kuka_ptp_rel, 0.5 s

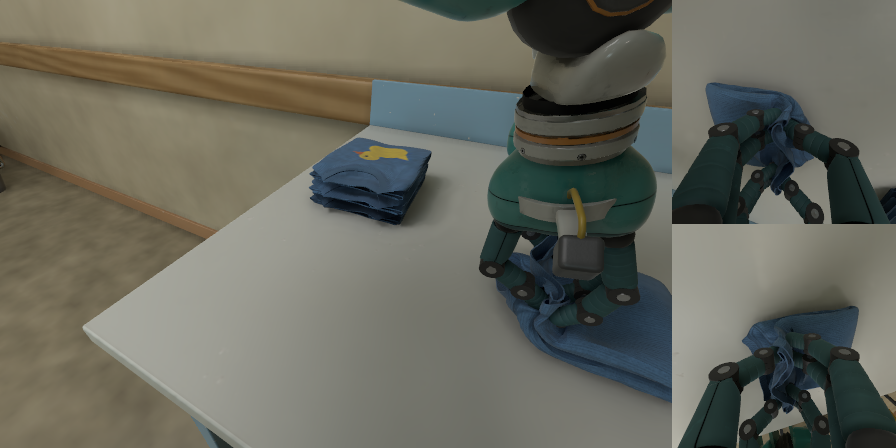R joints 84 34 -79 70 -94 93 -21, 497 -137 848, -16 -20 -97, -24 -94 24, 0, tips 0 -5 141, 12 9 145, -12 9 145. L joints 91 22 -88 88 -97 58 163, 414 -113 844, 5 -27 -96, 24 94 -25, 0, tips 0 6 141, 12 -10 145, -12 -9 145. Torso joints 482. Base. Head 14 35. Camera 193 22 1054, 79 20 -58, 25 -97 0

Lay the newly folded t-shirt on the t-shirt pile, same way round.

R: PTP_REL {A1 -3.15, A2 3.41, A3 1.38, A4 3.85, A5 -0.57, A6 -5.16, A7 -0.55}
R: SET_thumb({thumb_x 0.0, thumb_y -2.9, thumb_z 2.7})
R: SET_index({index_x 0.0, index_y 1.4, index_z 1.4})
R: SET_middle({middle_x 0.0, middle_y 2.7, middle_z 1.2})
L: PTP_REL {A1 0.41, A2 -2.49, A3 -1.42, A4 -2.16, A5 -1.00, A6 1.41, A7 0.79}
